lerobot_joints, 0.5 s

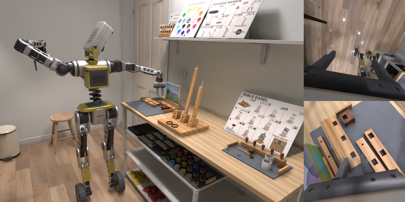R joints 80 47 107 91 69 68 68, -62 -613 95, -44 18 -88, 35 94 2, 34. L joints -21 126 35 106 124 -89 33, 382 315 330, 0 0 -100, 0 -100 0, 110. Torso joints 474. Base. Camera -1636 493 612, 80 -52 -29, -53 -85 3
{"right_j1.pos": 80.5, "right_j2.pos": 47.4, "right_j3.pos": 107.3, "right_j4.pos": 91.0, "right_j5.pos": 69.4, "right_j6.pos": 68.3, "right_j7.pos": 68.1, "right_grip.pos": 31, "left_j1.pos": -20.9, "left_j2.pos": 125.7, "left_j3.pos": 34.6, "left_j4.pos": 106.1, "left_j5.pos": 124.1, "left_j6.pos": -88.8, "left_j7.pos": 33.0, "left_grip.pos": 100, "t1.pos": 474.0, "forward.pos": 0.0, "left.pos": 0.0, "turn_left.pos": 0.0}

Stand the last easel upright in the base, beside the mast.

{"right_j1.pos": 69.9, "right_j2.pos": 42.1, "right_j3.pos": 110.1, "right_j4.pos": 67.3, "right_j5.pos": 62.2, "right_j6.pos": 68.7, "right_j7.pos": 81.2, "right_grip.pos": 31, "left_j1.pos": -20.9, "left_j2.pos": 125.6, "left_j3.pos": 34.6, "left_j4.pos": 106.1, "left_j5.pos": 124.1, "left_j6.pos": -88.8, "left_j7.pos": 33.0, "left_grip.pos": 100, "t1.pos": 474.0, "forward.pos": 0.0, "left.pos": 0.0, "turn_left.pos": 0.0}
